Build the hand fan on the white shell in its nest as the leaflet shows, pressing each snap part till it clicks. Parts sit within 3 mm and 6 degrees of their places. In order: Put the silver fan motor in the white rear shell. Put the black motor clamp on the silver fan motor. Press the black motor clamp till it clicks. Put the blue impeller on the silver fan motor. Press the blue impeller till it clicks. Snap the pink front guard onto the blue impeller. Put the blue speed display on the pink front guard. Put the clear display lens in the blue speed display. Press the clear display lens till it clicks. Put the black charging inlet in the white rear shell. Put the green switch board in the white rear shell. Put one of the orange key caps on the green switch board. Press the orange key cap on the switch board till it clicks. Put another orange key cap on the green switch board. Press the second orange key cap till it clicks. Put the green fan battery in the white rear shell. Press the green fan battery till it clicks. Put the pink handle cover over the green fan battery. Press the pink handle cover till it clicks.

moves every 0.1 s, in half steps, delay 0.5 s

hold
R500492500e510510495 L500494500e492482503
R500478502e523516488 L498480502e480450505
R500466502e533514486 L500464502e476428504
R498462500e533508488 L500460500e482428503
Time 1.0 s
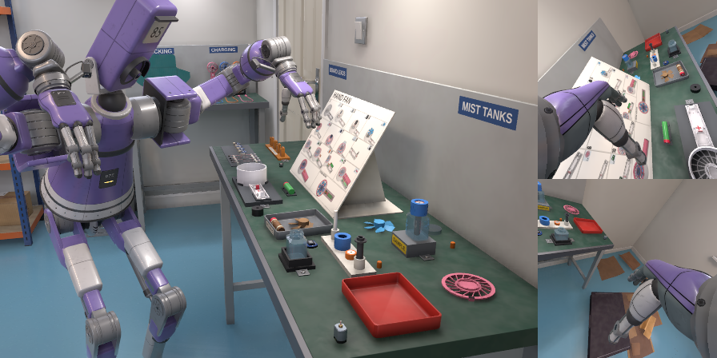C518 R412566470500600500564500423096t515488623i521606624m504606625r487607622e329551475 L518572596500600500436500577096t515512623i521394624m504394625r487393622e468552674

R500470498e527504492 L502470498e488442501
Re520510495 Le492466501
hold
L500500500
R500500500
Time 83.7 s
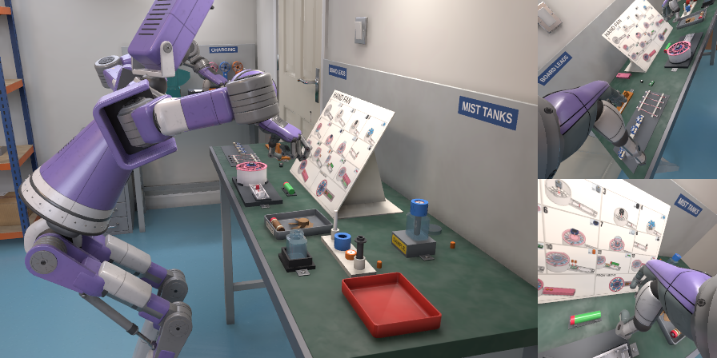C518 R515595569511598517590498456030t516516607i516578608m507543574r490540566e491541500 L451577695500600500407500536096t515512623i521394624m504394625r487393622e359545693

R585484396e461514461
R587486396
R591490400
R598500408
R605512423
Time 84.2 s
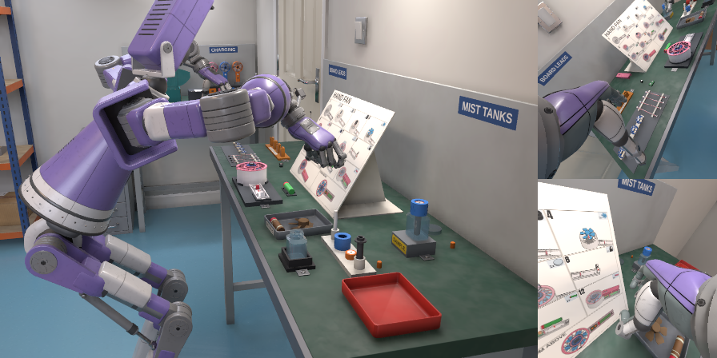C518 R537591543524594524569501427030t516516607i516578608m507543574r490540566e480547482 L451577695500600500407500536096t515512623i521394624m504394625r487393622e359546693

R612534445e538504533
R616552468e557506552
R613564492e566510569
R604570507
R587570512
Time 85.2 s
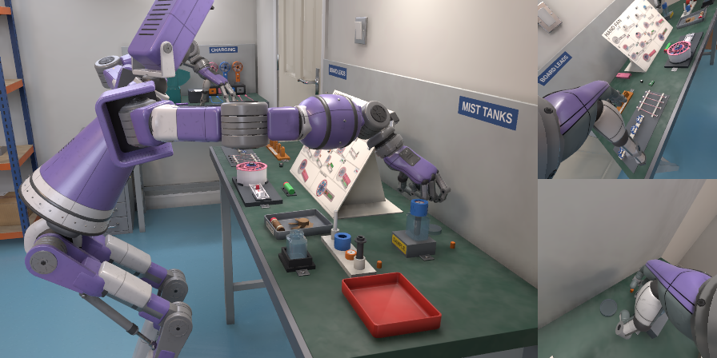C518 R589603511524594523568501427030t516516607i516578608m507543574r490540566e487553490 L451577695500600500407500536096t515512623i521394624m504394625r487393622e359546693

hold
hold
hold
hold
R496514506
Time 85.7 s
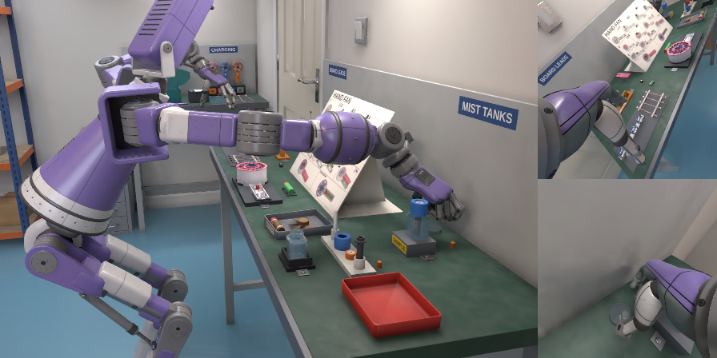C518 R596613512525594523568500427030t516516607i516578608m507543574r490540566e494559500 L451577695500600500407500536096t515512623i521394624m504394625r487393622e359546693

R491526509
R489538511500500498500
R491540509
R493538508
R498528504
R500516502
hold
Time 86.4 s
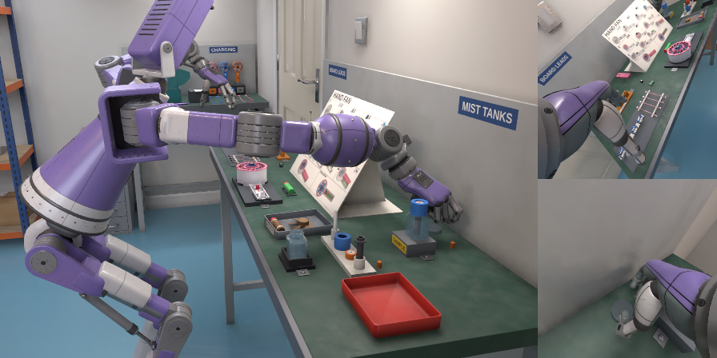C518 R595616514525594523568500427030t516516607i516578608m507543574r490540566e494560500 L451577695500600500407500536096t515512623i521394624m504394625r487393622e359546693

hold
Rt500502500i500498500
Rt501505500i500496500
hold
Rt501505500i501495500
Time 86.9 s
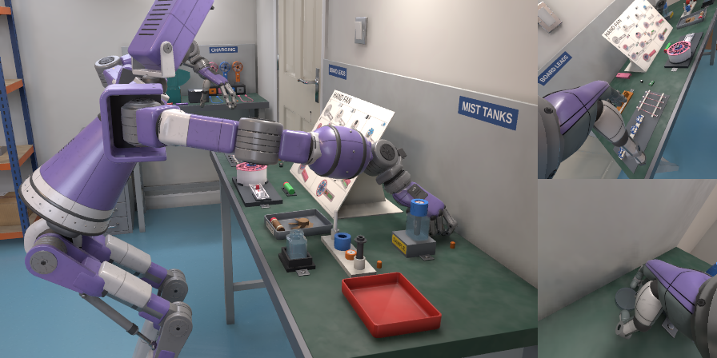C518 R594624515526594523568500427030t516516607i516578608m507543574r490540566e494564499 L451577695500600500407500536096t515512623i521394624m504394625r487393622e359546693

Rt500500499i501498499
Rt500503499i501496498m500500498r500500499
Rt500505498i501494497m500500497r500500497
Rm500500497
Rt500506499i500494499m500500497r500500497
R500496500m500500497r500500497
R500490500m500500497e500488500
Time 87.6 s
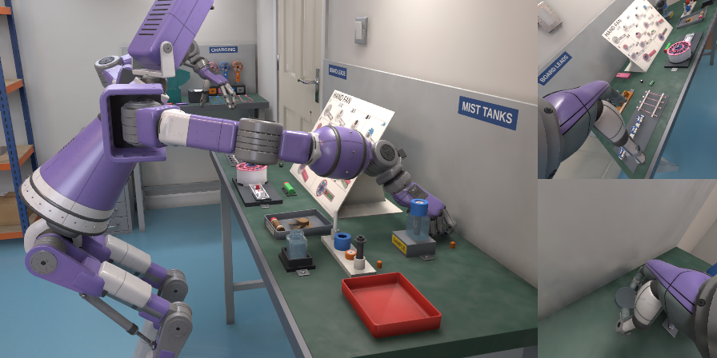C518 R594624515526594523568500427025t517519607i517575608m507543574r490540566e494564499 L451577695500600500407500536096t515512623i521394624m504394625r487393622e359546693

R500472498500496500500m500500497r500500497
R496454498500490500500
R483436491500472500500m500500497r500501497
R467424484500454500500
R451422481500440500500
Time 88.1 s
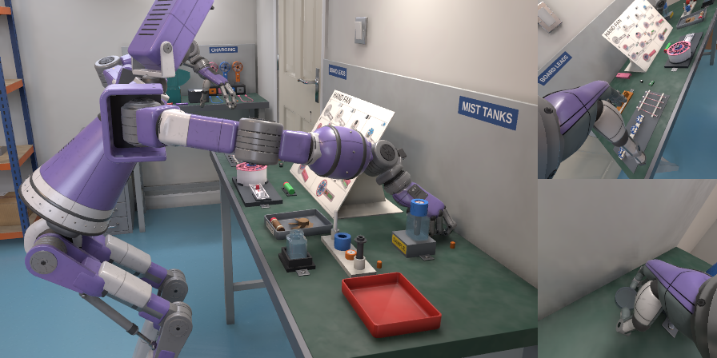C518 R594624515526594523568500427024t516520606i516573607m507544569r490540561e494564499 L451577695500600500407500536096t515512623i521394624m504394625r487393622e359546693

R443432486502436502500m500501498r500501499
R434446498502434502500
R429458509500434500500e451492451
R427468517500434500500t501506498r500501499
R426476523500434500500
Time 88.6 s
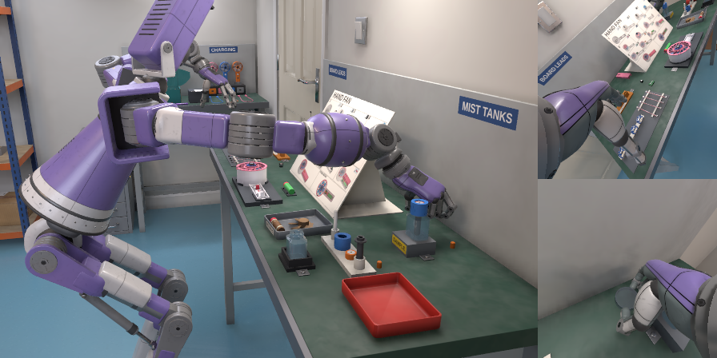C518 R591611514521594527580499440024t516520607i516573607m507544565r490541557e489558491 L451577695500600500407500536096t515512623i521394624m504394625r487393622e359545693

R428482529502434502500
R428484533502434502500
R427486535502434502500
R428488533500434502500
R427488535500434502500
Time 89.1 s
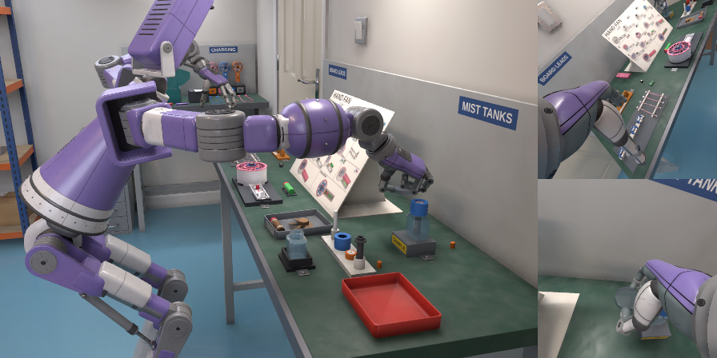C518 R573598514503594534600499492024t516520607i516574608m507545563r490542556e476556477 L450577695500600500407500536096t515512623i521394624m504394625r487393622e359546693

R425486537500434502500e500494500
R421486539502434502500
R417486540502434502500
R413486544500434502500
R407486546500438502500
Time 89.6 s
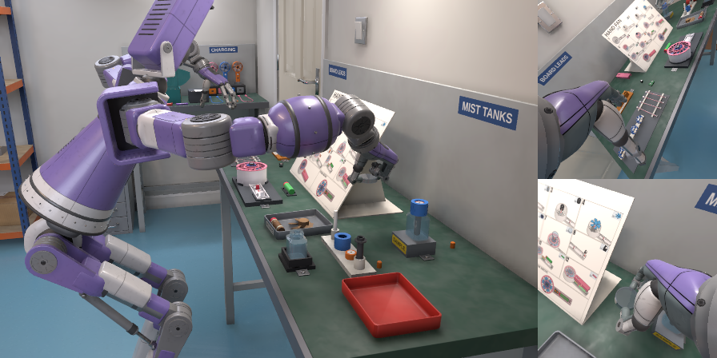C518 R554594521484594530588500547024t516520606i516574608m507545563r490543556e471557473 L450577695500600500407500536096t515512623i521394624m504394625r487393622e359546693

R394482549500456502500
R384480552500478502500
R376478554
R376478554502498502500
R374480556
